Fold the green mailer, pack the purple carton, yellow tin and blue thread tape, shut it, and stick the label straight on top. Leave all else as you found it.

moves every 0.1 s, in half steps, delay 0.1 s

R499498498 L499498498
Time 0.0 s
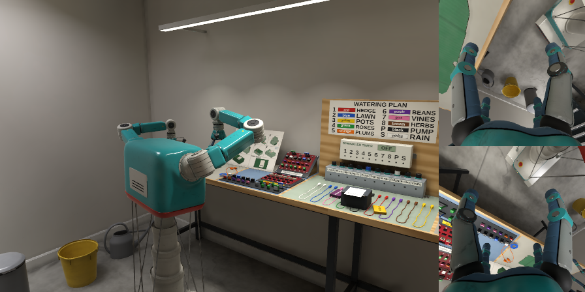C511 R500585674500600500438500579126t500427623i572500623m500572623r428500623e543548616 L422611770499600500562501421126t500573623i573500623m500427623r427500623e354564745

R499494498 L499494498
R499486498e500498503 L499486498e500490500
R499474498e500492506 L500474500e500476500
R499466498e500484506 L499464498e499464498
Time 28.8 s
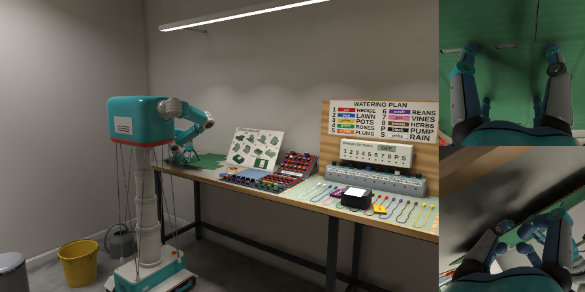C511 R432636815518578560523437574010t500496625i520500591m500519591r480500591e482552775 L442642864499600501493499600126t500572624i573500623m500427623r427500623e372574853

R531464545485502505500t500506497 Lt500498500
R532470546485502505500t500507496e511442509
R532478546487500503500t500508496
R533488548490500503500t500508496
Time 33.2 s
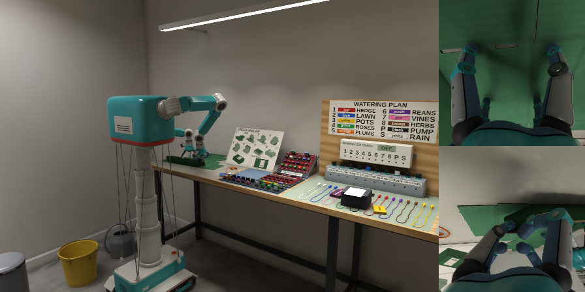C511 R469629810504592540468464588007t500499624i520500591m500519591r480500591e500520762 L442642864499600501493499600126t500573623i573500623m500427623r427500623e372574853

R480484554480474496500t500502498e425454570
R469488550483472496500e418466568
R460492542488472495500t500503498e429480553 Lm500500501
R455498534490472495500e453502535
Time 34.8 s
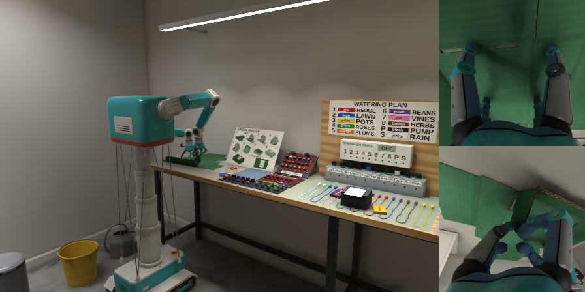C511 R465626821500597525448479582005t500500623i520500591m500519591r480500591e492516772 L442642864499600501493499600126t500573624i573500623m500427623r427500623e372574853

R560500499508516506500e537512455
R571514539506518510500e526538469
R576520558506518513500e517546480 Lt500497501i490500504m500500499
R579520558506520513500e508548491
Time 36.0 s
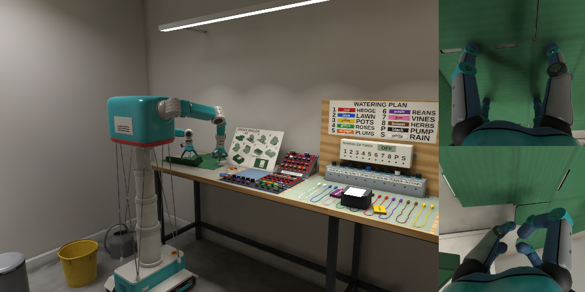C511 R500638838493593536483463591006t500500623i520500591m500519591r480500591e499544760 L442642864499600501493499600126t500573623i573500623m500427622r427500623e372574853

R485514513e485510516 Lt500498500m500501501
R477504517e486500520
R477502517t500498501e487500516
Lt500498501m500501501
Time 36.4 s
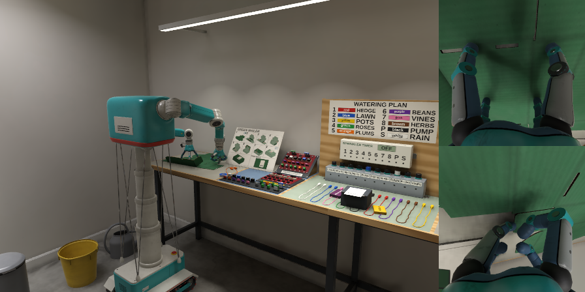C511 R499642840495593537483463591006t500500623i520500591m500519591r480500591e496547763 L442642864499600501493499600126t500573623i573500623m500427623r427500623e372574853

Rt500501499 Li490500503
hold
R479508510504498505500t500503498
R481502506512498505500
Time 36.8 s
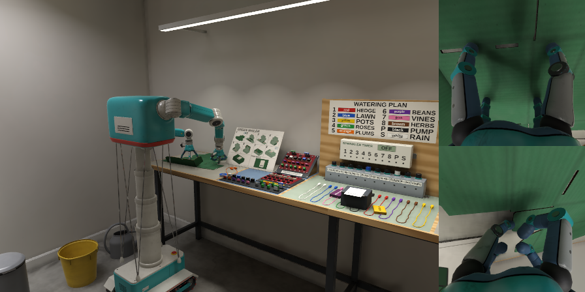C511 R498641840495593537483463591008t500498624i520500591m500519591r480500591e496547764 L442642864499600501493499600126t500573623i573500623m500427623r427500623e372574853

R483496504522498507500
R483490502529498509500
R483480502529498509500
R483466504525498508500 Li489500504
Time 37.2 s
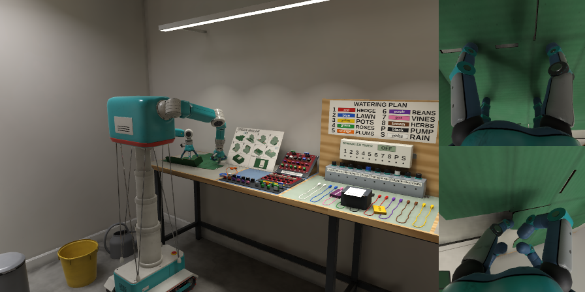C511 R498641840492587549484450585011t500495625i520500591m500519591r480500591e500547758 L442642864499600501493499600126t500573623i573500623m500427623r427500623e372574853

R479458510518498506500 Lt500497502
R472456519t500507497
R469462522505500503500t500507497
R485490510t500507497
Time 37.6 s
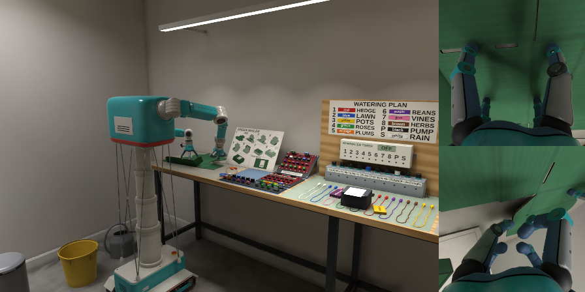C511 R496633841490580560485439578008t500498624i520500591m500519591r480500591e503541755 L442642864499600501492499600126t500573623i573500623m500427623r427500623e372574853

R513522491498500501500t500502499 Lm500501500
R536544477492500499500t500498501
R534550478486500496500
R513542491486498496500
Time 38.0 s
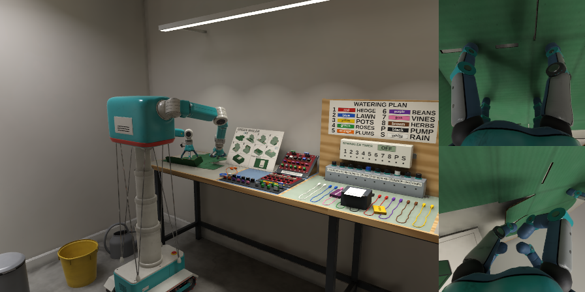C511 R498636840489580559486440579003t500503622i520500591m500519591r480500591e503546752 L442642864499600501492499600126t500573623i573500623m500427623r427500623e372574853

R497526505492500499500e484516519
R483512514500500500500 Lt500497501
R474498522510500502500
R476484515520500504500t500499501 Lm500502501
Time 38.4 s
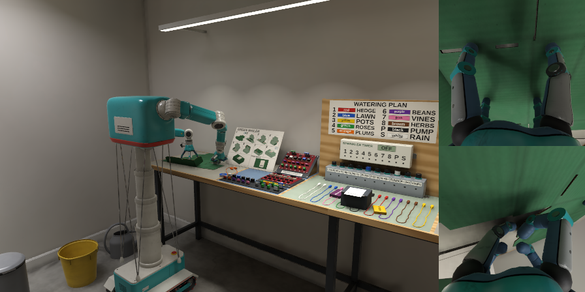C511 R498642840490584554484445582005t500501623i520500591m500519591r480500591e501550755 L442642864499600501492499600126t500573623i573500623m500427623r427500623e372575853

R485470507524500503500
R485460510510500502500 Lt500497501r502500500
R479454518490500501500 Li488500504
R470456526479500497500t500501499
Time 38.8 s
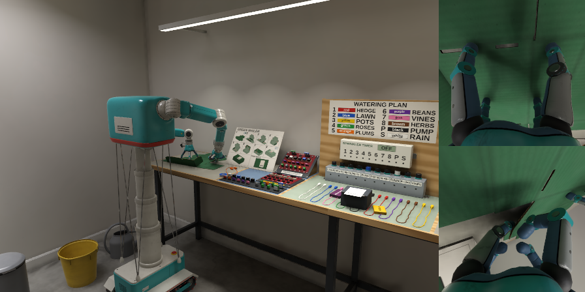C511 R493637842488576563486436575007t500499624i520500591m500519591r480500591e502545755 L442642864499600501492499600126t500573623i573500623m500427623r427500623e372575853

R465466530478500495500e467446560 Lt500497501r501500501
R461478534475500495500t500502498e460470555
R458486537472500495500
R458500537472500495500t500502498
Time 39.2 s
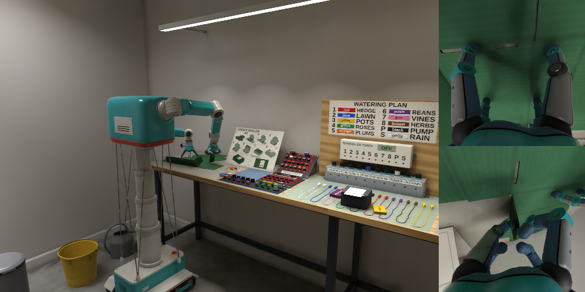C511 R486630848491586550484449585007t500499624i520500591m500519591r480500591e496534768 L442642864499600501492499600126t500573623i573500623m500427623r427500623e372574853

R460512537474500494500t500502499 Lr502500501
R464526531474500494500
R469530529475500495500t500502499
R477530522479500497500t500501500
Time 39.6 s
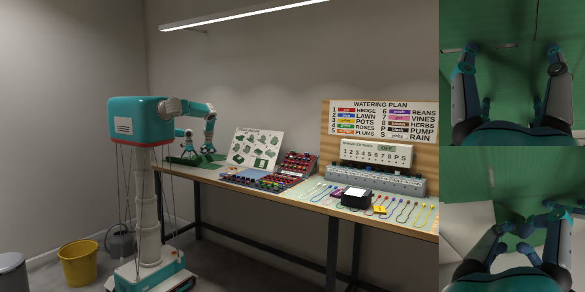C511 R477632855495595531482469593006t500500623i520500591m500519591r480500591e483540778 L442642864499600501492499600126t500573623i573500623m500427623r427500623e372574853

R486526515486500496500
R492524512489500496500
R494518505490500498500 Lm500503501
R494510500t500499501
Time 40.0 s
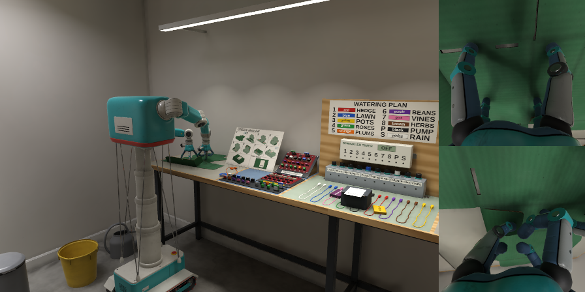C511 R473639858497598518481482597004t500502622i520500591m500519591r480500591e466553785 L442642864499600501492499600126t500573623i573500623m500427623r427500623e372574853

hold
Rt500497502
Rt500496502
R504498502t500495502
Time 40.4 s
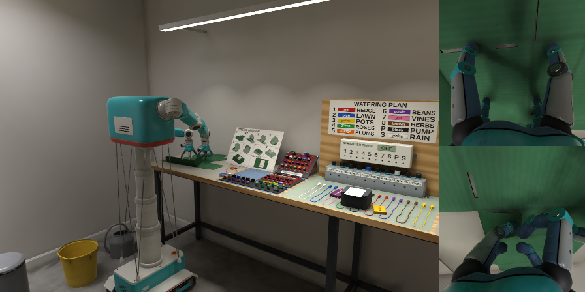C511 R472640857497599515482484597003t500503622i520500591m500519591r480500591e460556785 L442642864499600501493499600126t500573623i573500623m500427623r427500623e372574853

R508490501506500500500t500495503 Lt500496501
R515482495511502501500t500495503
R516476488513502502500
R512476490511500504500 Li487500505
